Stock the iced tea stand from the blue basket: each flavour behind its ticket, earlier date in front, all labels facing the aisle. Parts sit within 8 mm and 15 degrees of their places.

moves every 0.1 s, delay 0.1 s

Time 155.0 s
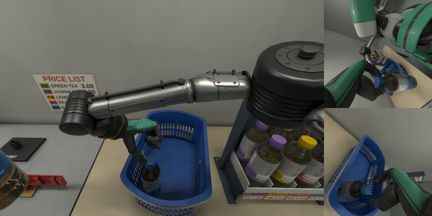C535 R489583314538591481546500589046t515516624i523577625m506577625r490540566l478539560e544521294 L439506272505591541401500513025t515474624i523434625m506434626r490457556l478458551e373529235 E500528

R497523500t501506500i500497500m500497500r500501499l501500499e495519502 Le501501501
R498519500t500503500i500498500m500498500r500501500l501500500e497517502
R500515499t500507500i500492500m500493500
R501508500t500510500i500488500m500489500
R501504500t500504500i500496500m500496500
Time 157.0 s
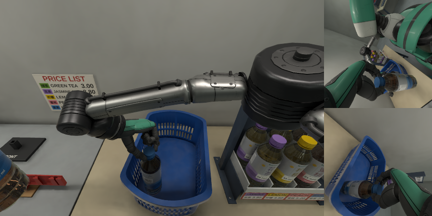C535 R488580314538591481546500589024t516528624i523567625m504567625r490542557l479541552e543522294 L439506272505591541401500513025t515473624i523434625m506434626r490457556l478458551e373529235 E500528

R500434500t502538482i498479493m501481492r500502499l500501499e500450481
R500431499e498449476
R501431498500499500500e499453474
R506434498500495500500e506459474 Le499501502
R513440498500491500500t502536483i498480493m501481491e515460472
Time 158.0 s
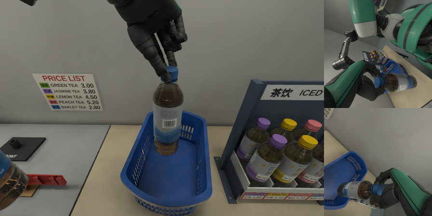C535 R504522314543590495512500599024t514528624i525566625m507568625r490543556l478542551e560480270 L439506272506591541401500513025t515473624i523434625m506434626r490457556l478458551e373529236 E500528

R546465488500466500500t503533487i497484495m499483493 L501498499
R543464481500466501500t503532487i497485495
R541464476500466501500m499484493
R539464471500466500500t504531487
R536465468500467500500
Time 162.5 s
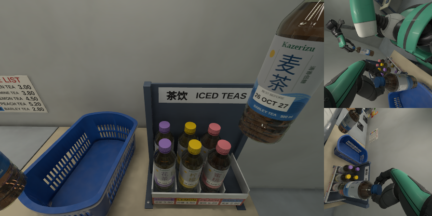C535 R540490293524591535417500556025t516528624i524567625m506568625r490543556l478542551e613499250 L439506272506591541401500513025t516473624i523434625m507434625r490457556l478458551e373529236 E500528

hold
hold
R499499500500499500500
R503505503500496500500
R507513508500491500500
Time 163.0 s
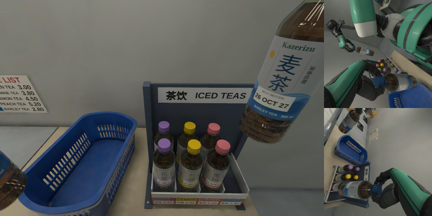C535 R540490293523591535416500555025t516528624i524567625m506568625r490543556l478542551e613500250 L439506272505591541401500513025t516473624i523434625m507434625r490457556l478458551e373529236 E500528

R511524514500484500500
R514532519500479501500
R518541525500473501500
R521548529500469501500
R522551531501468501500
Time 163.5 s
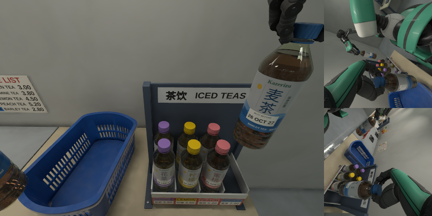C535 R546507304509591541403500522025t516528624i524567625m506568625r490543556l478542551e620513248 L439506272506591541401500513025t516473624i523434625m507434625r490457556l478458551e373529236 E500528

R520551530501470501500e508524492
R517549527501474500500e504516497
R513549523501479500500e502513500
R509547519501485500500
R506545515501491500500
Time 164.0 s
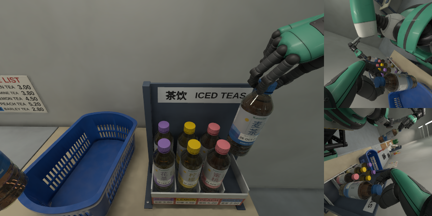C535 R555534318490591541403500477025t515528624i524567625m506568625r490543556l478542551e624526245 L439505272505591541401500513025t516473624i523434625m507434625r490457556l478458551e373529236 E500528

R503539510500496500500
R501532506
R500523504
R500516502
R500507500
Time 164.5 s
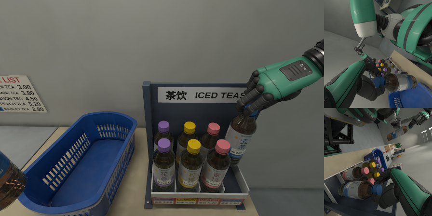C535 R556553323488591540404500471025t515528624i524567625m506568625r490543556l478542551e625531245 L439505272505591541401500513025t516473624i523434625m507434625r490457556l478458551e373529236 E500528

hold
R500497499
hold
R500498499
R501500500
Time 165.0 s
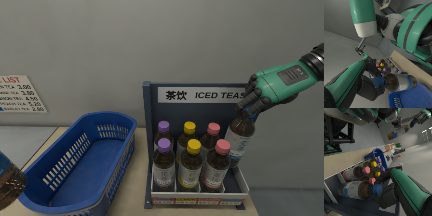C535 R556554323488591540404500471025t515528624i524567625m506568625r490543556l478542551e625531245 L439505272505591541401500513025t516473624i523434625m507434625r490457556l478458551e373529236 E500528

R502502501
R504504502
R505505503
R505505503
R504503502
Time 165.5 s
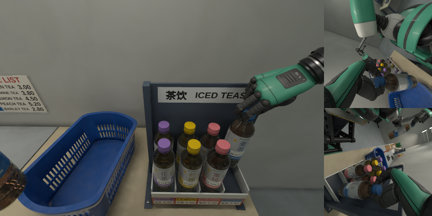C535 R557557325488591540404500471025t515528624i524567625m506568625r490543556l478542551e625532245 L439505272505591541401500513025t516473624i523434625m507434625r490457556l478458551e373529236 E500528

R502501500501499500500
hold
hold
hold
R500500500
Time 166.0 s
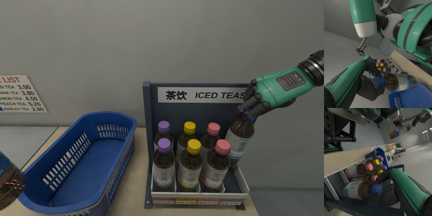C535 R558558325488590541404500470025t515528624i524567625m506568625r490543556l478542551e625532244 L439505272505591541401500513025t516473624i523434625m507434625r490457556l478458551e373529236 E500528

R500502500
R501506500
R501509500
R501514501500501500500
R501516501
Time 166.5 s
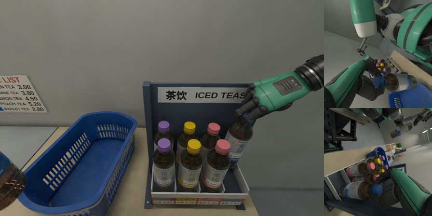C535 R558562326488590541404500471025t515528624i524567625m506568625r490543556l478542551e625533244 L439505272505591541401500513025t516473624i523434625m507434625r490457556l478458551e373529236 E500528

R500517502
R500515501t502533486
R500512501
R501510500
R500506500
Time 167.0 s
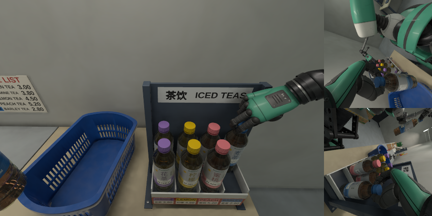C535 R558570327488591541404500471024t515528624i524567625m506568625r490543556l478542551e625534244 L439505272505591541401500513025t516473624i523434625m507434625r490457556l478458551e373529236 E500528

R500505499t502525491i497487496m500487495
R500502499t500509498i499496499m500495499
Rt500499500i500501500m500501500 Lt501470489i499514496
R501501499t500499500i501501500m500501500
Rt501499500i500502500m500502500
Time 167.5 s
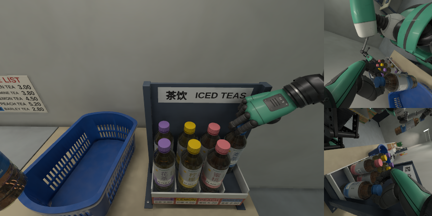C535 R558572327488590541404500471028t514526624i524568625m506569626r490543556l478542551e626535244 L439505272505591541401500513025t516473624i524434625m507434625r490457556l478458551e373529236 E500528

Rt501499500i500502500m500502500
Rt501494500i500506500m500505500r500499501l500499501
Rm500506499r500499502 Lt501472490
Rt500495500i500503500m500505499r500498506l501498505
Rt500498500m500502500r500499504l501499503
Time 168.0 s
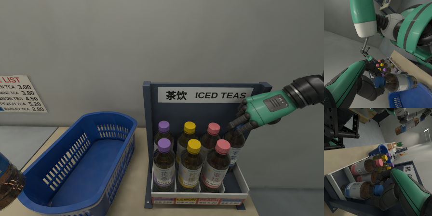C535 R558573327488590541404500471039t515520624i524574625m506575625r490542557l478541552e626535244 L439505272505591541401500513025t515473624i525434625m507434625r490457556l478458551e373529236 E500528

Rm500498500r500498507l501498506
hold
Rr500499505l500499504
Rr500500502
hold
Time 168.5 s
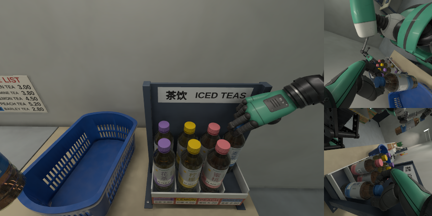C535 R558573327488590541404500471040t515519624i524574625m506574625r490540565l478539559e626535244 L439505272505591541401500513025t515473624i525434625m507434625r490457556l478458551e373529236 E500528

R501497500 L505497500500501500500
R501492500 L513496502500502500500
R500485498t500499500i500502500m500501500 L523495505500504500500t502472490i497513496m499515494
R500478495 L533493508500506500500
R501471488500499500500t500498500i500503500m500502500 L544491511500507500500e522487548
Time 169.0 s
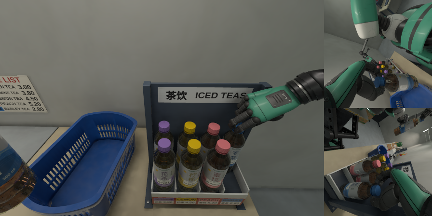C535 R558568326488590541404500471041t515519624i524574625m506575625r490540566l478539559e626534244 L446504274507591541402500517025t515473624i524434625m507433626r490457556l478458551e375528243 E500528

R502466480500496500500t500498500m500502500 L554489513500509500500e530481552
R503462471500493500500t500498500 L561487514501510499500e537479552
R505458465500489501500 L563487514501511499500e540480547
R506456462500486501500 L563487515500511499500e542480540
R506455461500484500500 L562487515500511500500
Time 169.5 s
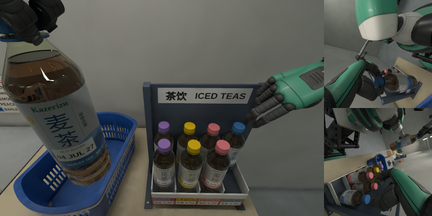C535 R560550314483590540408500460045t515517624i524577625m506577625r490540566l478539559e627532239 L475500281514591539406500534025t515473624i524434625m507433626r490457556l478458551e390519269 E500528

R510457462499488499500 L562488515501510499500
R517459464499495500500 L562487515501510499500
R527462466499504500500 L561488515501511499500e550484520
R536465468499514500500 L561490515501511499500e550485515
R537471473499517500500 L559495514501510499500t503472490e548489511
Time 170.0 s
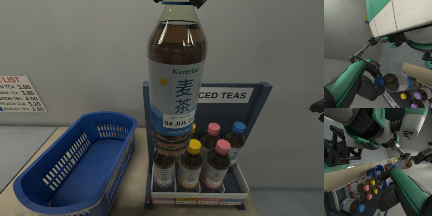C535 R569528295480590538412500453045t515517624i524577625m506577625r490540566l478539559e628531232 L507495289520591535414499551025t515473624i524434625m507433626r490457556l478458551e417508284 E500528

R530479480500515500500 L555504514501509499500e544495509
R518487488500510500500 L550515514500509499500e539504509
R507493496 L545526514500508499500e532512509
R501498499499501499500 L542536513500508499500e526519509
L539544512501507499500e522522509
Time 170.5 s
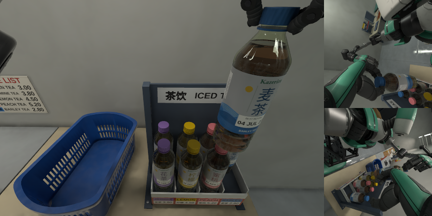C535 R580520288487590541404499471045t515517624i524577625m506577625r490540566l478539559e628533222 L534503295525592531423499564025t516473624i524434625m507434626r490457556l478458551e439507290 E500528

L536548510501506499500e517523508
L533550510500506499500
L528550510500505499500
L522548511500504499500
L515547511500503499500
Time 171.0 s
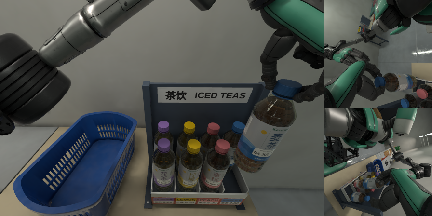C535 R580520288488591540404500471045t515517624i524577625m506577625r490540566l478539559e628533223 L552528300529591529430499572025t516474624i524434625m507434626r490457556l478458551e450520294 E500528

L510545511e500523503
L505540510e496519502
L501534509501501500500e497517502
L499527507e496515501
L499519505500500500500
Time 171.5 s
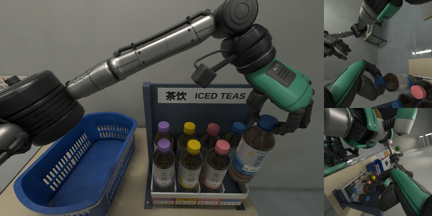C535 R580520288488591540404500471045t515517624i524577625m506577625r490540566l478539559e628533223 L556550306530591528432500574025t516474624i524434625m507434626r490457556l478458551e451531296 E500528

L499510503
hold
hold
hold
L500498499
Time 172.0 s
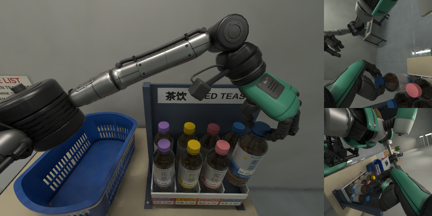C535 R580521288488591540404500471045t515517624i524577625m506577625r490540566l478539559e628533223 L556555307530591528432500573025t516474624i524434625m507434626r490457556l478458551e450535296 E500528

hold
R499499500
hold
hold
hold
